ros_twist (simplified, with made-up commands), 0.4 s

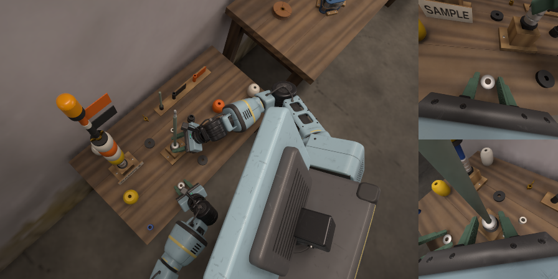R 562 -141 702, 57 42 -71, 59 -80 0, 45. L 458 -20 617, 65 -28 -71, -41 -91 -1, 38. Base. Camera 406 117 1698, 4 -33 -94, -87 -48 13

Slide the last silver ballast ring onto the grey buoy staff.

right_twist: {linear: {x: -0.012, y: -0.008, z: 0.006}, angular: {x: 0.00, y: 0.00, z: 0.00}}
right_gripper: {position: 0.045}
left_twist: {linear: {x: 0.000, y: 0.000, z: 0.016}, angular: {x: -0.01, y: 0.01, z: 0.01}}
left_gripper: {position: 0.020}
cmd_vel: {linear: {x: 0.000, y: 0.000}, angular: {z: 0.000}}
